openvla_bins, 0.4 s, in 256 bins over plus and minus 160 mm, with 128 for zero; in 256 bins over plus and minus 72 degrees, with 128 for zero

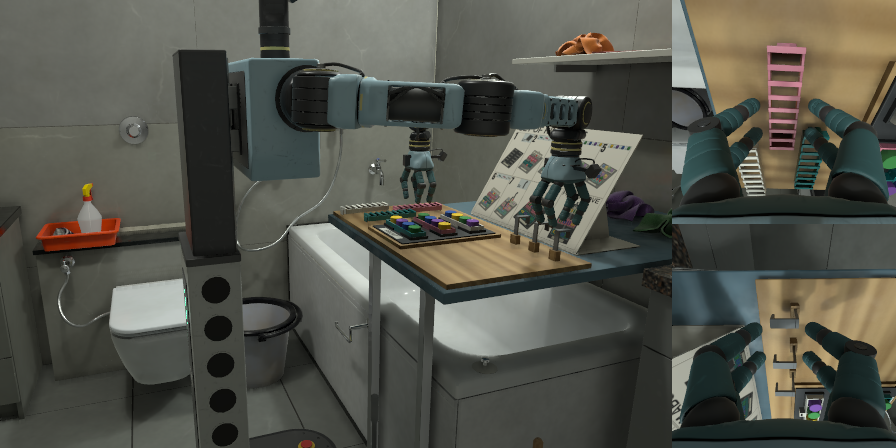R 476 -13 1141, 0 97 25, -94 9 -33, 44, tips 19 -30 131, 19 30 131, -19 30 131, -19 -30 131. L 238 -81 1555, 0 97 25, 38 23 -90, 49, tips 18 33 131, 19 -33 131, -19 -33 131, -19 33 131. Base. Camera 380, 0 -97 -26

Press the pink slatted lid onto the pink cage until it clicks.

128 128 128 128 128 128 100 128 128 128 128 128 128 128 128 128 128 128 128 128 131 129 128 128 128 113 128 128 128 128 128 128 128 128 128 128 128 128 128 128 128
